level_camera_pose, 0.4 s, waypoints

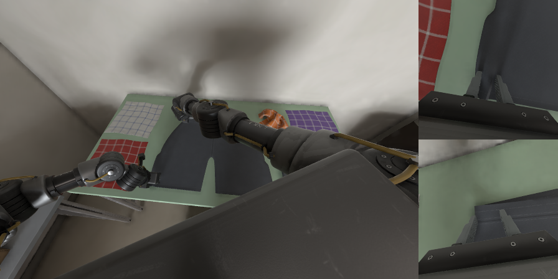R -126 682 633, 6 82 57, 100 0 -10, 50. L -268 701 252, 3 94 34, 100 0 -10, 30. Base. Head -22 56. Camera 1518, 0 83 56, 100 0 0
R468670408506582557600500490050 L433675313503594534600500490030 B500500500 E500500

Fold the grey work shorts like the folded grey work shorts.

R468670408505582557600501490050 L434676313503594534600500490022
